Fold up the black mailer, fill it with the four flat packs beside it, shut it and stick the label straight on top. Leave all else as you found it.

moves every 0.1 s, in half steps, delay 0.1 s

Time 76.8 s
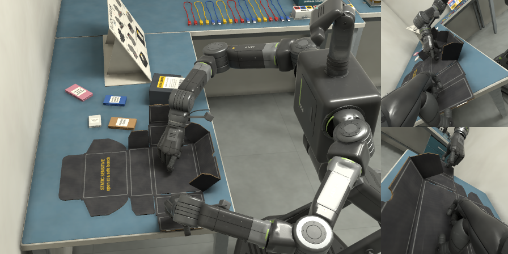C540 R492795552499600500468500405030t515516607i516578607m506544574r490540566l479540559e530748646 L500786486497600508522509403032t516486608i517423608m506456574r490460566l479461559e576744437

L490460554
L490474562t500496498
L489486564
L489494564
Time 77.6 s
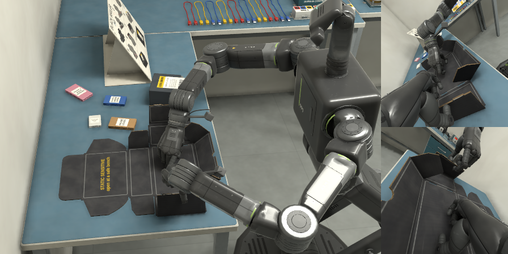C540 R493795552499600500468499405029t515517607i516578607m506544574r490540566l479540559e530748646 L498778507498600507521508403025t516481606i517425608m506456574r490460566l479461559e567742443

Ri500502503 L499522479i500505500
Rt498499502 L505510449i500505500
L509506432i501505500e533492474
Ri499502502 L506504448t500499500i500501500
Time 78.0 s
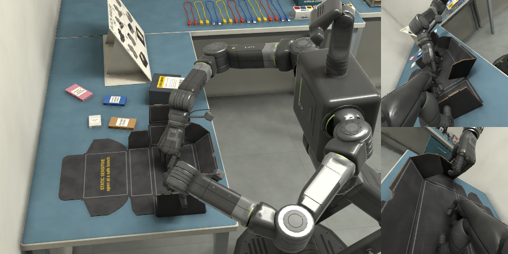C540 R492795552499600499468499405029t515517607i516578608m506544574r490540566l479540559e530748646 L498782504499600504519504402023t516482606i517432608m506456574r490460566l479461559e567743443

Lt500494499i500503498m500500499r500500499l500500499
Lt501489498i501507496m500500497r500500497l500500497
Lt501489498i502509496l501500497
Lt501491498i501507497m500500497r500500497
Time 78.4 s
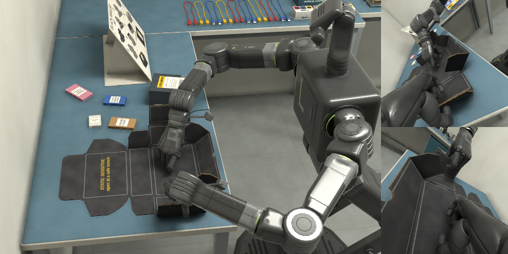C540 R492795552499600500468499405030t515516607i516578608m506544574r490540566l479540559e530748646 L500783498499600504519504402019t516479606i518435607m506456573r490460566l479461559e570742440

Lt501494498i501504498m500500497r500500497l501499498
Lt501491497i501508498m500500497l500500498
Lt501488496i501508498m500500497r500500497l500500498
Lt501488496i501508499m500500497r499500497l500500498
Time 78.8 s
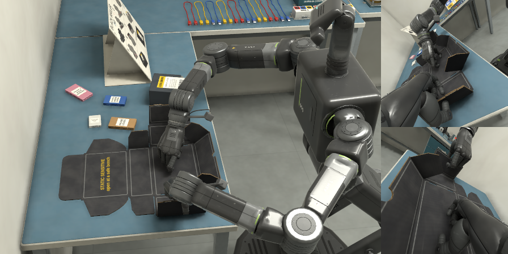C540 R492795552499600500468499405030t515516607i516578608m506544574r490540566l479540559e530748646 L500782498499600504519504402005t517470605i519445603m507456569r491459561l479460555e570742440

Lt502488495i501507499m500500497l500499498
Lt502487495i501506500m500500497r500499497l500499498
Lt502488494m500500497r500499498l500499498
Li501505498r500499498
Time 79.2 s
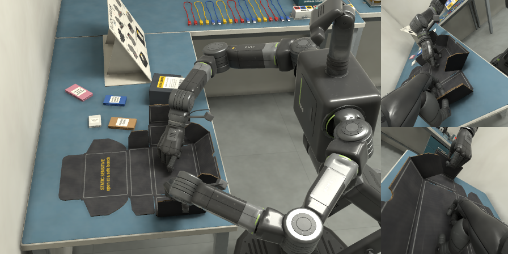C540 R492795552499600500468499405030t515516607i516578608m506544574r490540566l479540559e530748646 L500782497499600503518504402000t517467606i520452602m506455568r490459559l479460553e570742440

L495498503t502488492m500500497r500499499l500499499
L495482508497498499500
L493462516495498499500r500499499
L491444528490500499500r499499499
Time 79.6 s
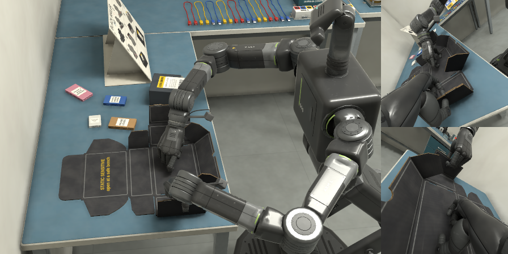C540 R492795552499600500468499405030t515516607i516578608m506544574r490540566l479540559e530748646 L500781498499600503519503402000t517466607i520452604m506453566r490458557l478459551e570741440

L490434543487500498500
L488434558486500496500
L486442571488498495500i501505496
L486458578488498495500e449466544
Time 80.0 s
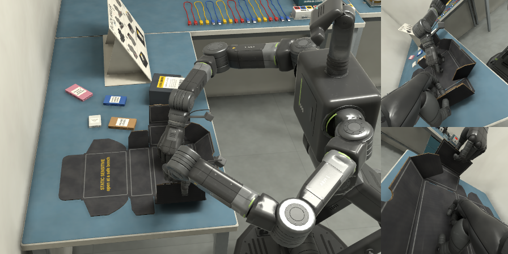C540 R492795552499600500468499405030t515516607i516578608m506544574r490540566l479540559e530748646 L499770504500600494518494402000t518467607i520452604m506452565r490457556l478458551e563735444

L486470575489498497500
Rt498500502 L490484550m500502499
hold
hold
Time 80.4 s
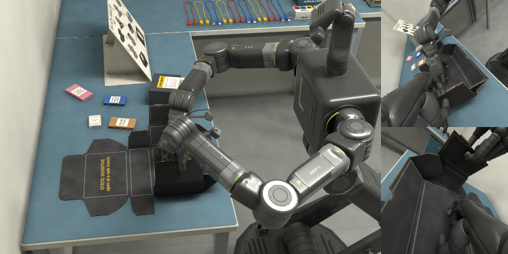C540 R492795552499600500468499405029t515516607i516578608m506544574r490540566l479540559e530748646 L497763517502599487519487403000t518466607i520452605m506453564r490457556l478458551e555730452

Lt501488492
L496502500500500500500
hold
Ri500502501 Li501506495
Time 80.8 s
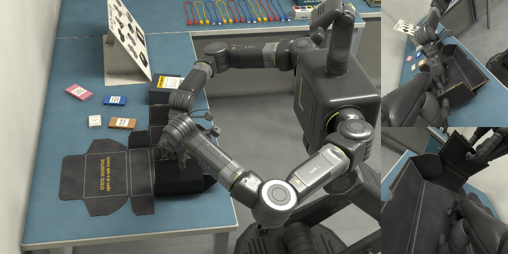C540 R492795552499600500468499405029t515516607i516578608m506544574r490540566l479540559e530748646 L497763518502599487519487403000t518466607i520451605m506454562r490457556l478458551e554730452

hold
L496500498502500499500t500494497i500503498
L498500492507500500500t501500500i500501500m500500501
Ri500501502 L496494486t500501500i500499500m500500501
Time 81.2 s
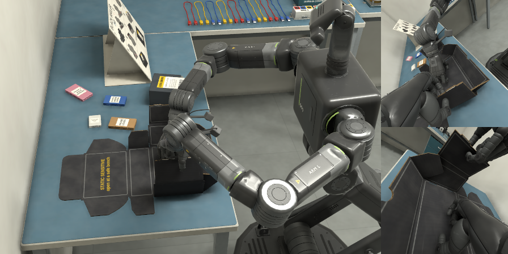C540 R492795552499600500468500405029t515517607i516578607m506544574r490540566l479540559e530748646 L497763518502599487519487403000t518466607i520451605m506454562r490457556l478458551e554730452

L497486483504500500500t500502500i500498500m500499500
L494462478505496501500t500503499i500498499
L488432472513488502500t500503500i500497500
L466434462518482503500t500507500i499488502m500500502r500500503l501502502
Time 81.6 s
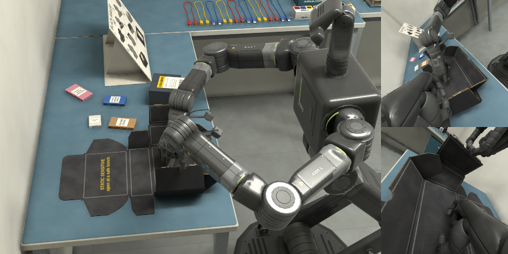C540 R492795552499600500468499405029t515516607i516578607m506544574r490540566l479540559e530747646 L497758514501600492521492403003t518469607i520449605m506453563r490457556l478458551e556730450

L432468456516484504500t499511499i498482502m500501505r500501504l501503503
L405506454514488504500t497514500i497479502m500503508r500502507l500502505e478500522
L395522455511490503500t498511501i497484501m500501506
L400534457511490503500t499505500m500501505r500499504l500500502
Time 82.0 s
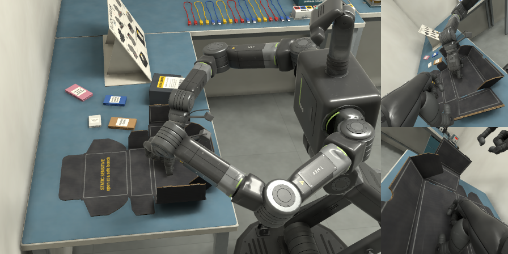C540 R492795552499600500468499405029t515516607i516578607m506544574r490540566l479540559e530748646 L484752506499600503530503405024t516482607i517429607m506455569r490459561l478461555e556728451

L412550461509492504500t500500499m500501504r500500502l501500502
Ri500501501 L433574470506494503500r500500502
L456596480r500501502l501500502
L473608490l500500502
